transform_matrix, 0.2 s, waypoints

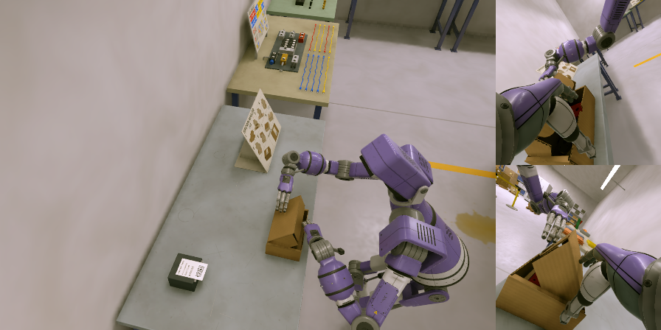R 530 -92 898, -2 43 -90, 3 90 42, 96, tips 16 -12 123, 21 105 124, 4 106 126, -13 107 121. L 390 59 893, 11 -29 -95, -32 90 -31, 96, tips 15 11 123, 21 -105 124, 4 -105 125, -12 -106 122. Base. Camera 472 976 2202, 16 -69 -71, -97 -24 2
right matrix: -0.999 0.034 -0.023 0.530 0.021 0.905 0.425 -0.092 0.036 0.424 -0.905 0.898; gripper: 0.096; thumb: 0.016 -0.012 0.123; index: 0.021 0.105 0.124; middle: 0.004 0.106 0.126; ring: -0.013 0.107 0.121
left matrix: -0.941 -0.321 0.109 0.390 -0.339 0.895 -0.290 0.059 -0.004 -0.310 -0.951 0.893; gripper: 0.096; thumb: 0.015 0.011 0.123; index: 0.021 -0.105 0.124; middle: 0.004 -0.105 0.125; ring: -0.012 -0.106 0.122
base: 0.000 0.000 0.000

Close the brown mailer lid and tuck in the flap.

right matrix: -0.999 0.036 -0.002 0.523 0.032 0.921 0.389 -0.093 0.016 0.389 -0.921 0.892; index: 0.022 0.104 0.125
left matrix: -0.940 -0.324 0.106 0.391 -0.340 0.895 -0.288 0.058 -0.002 -0.306 -0.952 0.876; index: 0.021 -0.104 0.125; ring: -0.013 -0.106 0.122
